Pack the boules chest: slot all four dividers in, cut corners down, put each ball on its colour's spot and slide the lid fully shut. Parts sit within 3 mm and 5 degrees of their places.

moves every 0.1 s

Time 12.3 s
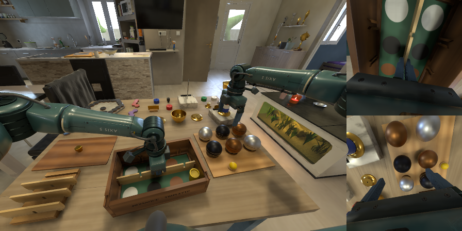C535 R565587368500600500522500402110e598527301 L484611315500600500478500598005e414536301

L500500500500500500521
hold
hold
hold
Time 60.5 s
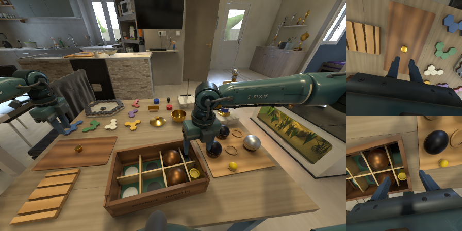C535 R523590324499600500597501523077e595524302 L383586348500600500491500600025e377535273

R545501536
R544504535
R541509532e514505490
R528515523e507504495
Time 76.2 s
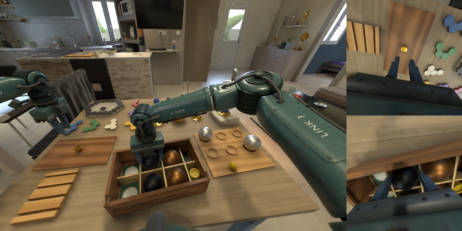C535 R476607323500600499598501522072e547530315 L383587348500600499491500600025e377535273

hold
hold
hold
hold
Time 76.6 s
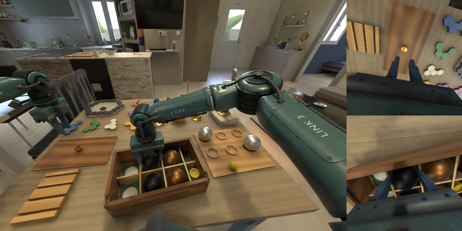C535 R476607323500600499598500522072e547530315 L383587348500600499491501600025e378535273

hold
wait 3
R501499499500500500510
R501499499500500500505
hold
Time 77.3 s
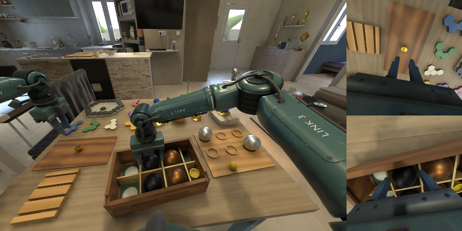C535 R476607323499600499598501522079e548530315 L383587348500600499491500600025e378535273

R500501500500500500500
hold
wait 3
R500486500
R502472501500501500500
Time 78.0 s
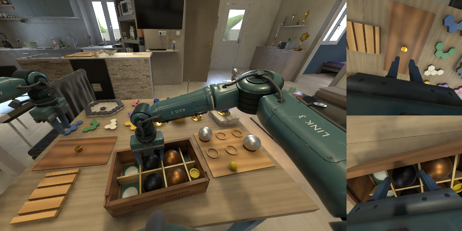C535 R476605323500600499598501522077e548529315 L383587348500600499491501600025e377535273

R512461508500504500500
R525460517500508500500e526477495
R539473527500513500500e535483495
R549489533500517500500
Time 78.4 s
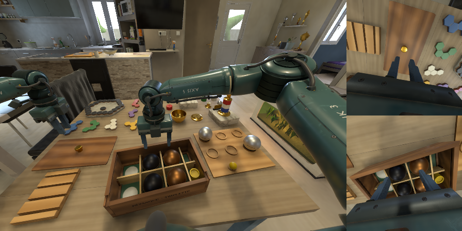C535 R486590330499600500599501510077e558521313 L383586348500600500491500600025e378535273

R553499536500518499500
R554500537500518499500
R553500536500518500500
R554501536500518500500e530503493
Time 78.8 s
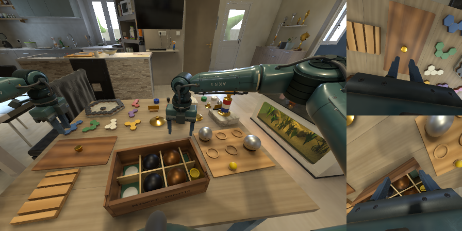C535 R509589345499600500599501483077e575522310 L383586348500600500491500600025e378535273

R554501536500518499500e525503493
R553500537500519499500e521504493
R552503536500518499500e517507495
R549507533500516499500e512508497
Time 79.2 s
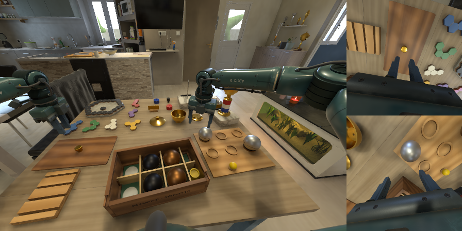C535 R532590361500600500590500457077e585525307 L383586348500600500491500600025e378535273

R535514523501512500500
R519519513501507500500
R508514505
hold
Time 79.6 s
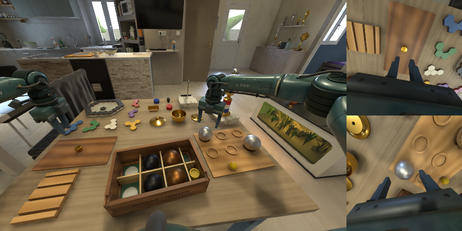C535 R543596367500600500584500446077e587528307 L383586348500600499491500600025e377535273

hold
hold
hold
hold
R500509501500500500508
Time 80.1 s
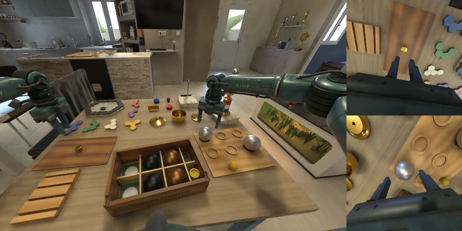C535 R543596367500600500585500447077e587528307 L383586348500600500491500600025e377535273

R500518502
R500525502
R500526501
R500522500
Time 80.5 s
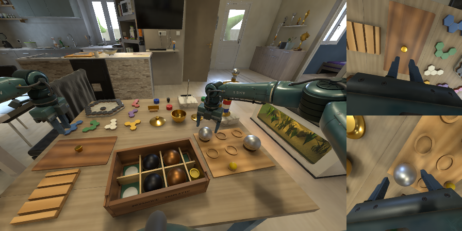C535 R543604368500600500585500447085e586533309 L383586348500600500491500600025e378535273

R500516500
R500508500
hold
hold
R500500500500500500477
